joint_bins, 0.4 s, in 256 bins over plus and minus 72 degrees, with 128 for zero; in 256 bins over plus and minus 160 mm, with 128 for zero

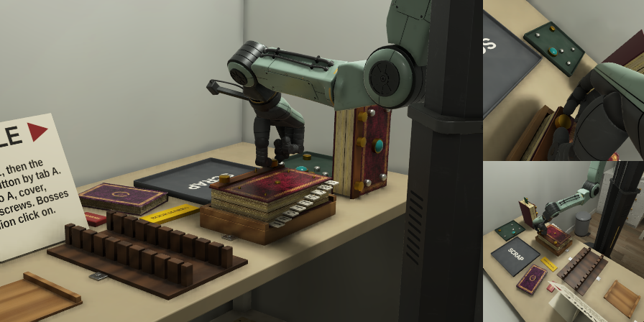R joints -34 7 86 -36 -87 80, 532 169 90, -1 0 -100, 70 -72 -1, 12, tips 22 34 129, 23 78 130, 8 52 89, -13 48 79. Torso joints 823. Base. Camera -1068 545 535, 95 -18 -26, -18 -98 1

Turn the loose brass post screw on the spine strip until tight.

138 116 142 146 159 72 25 128 128 128 128 128 128 128 128 128 128 128 128 128 128 128 128
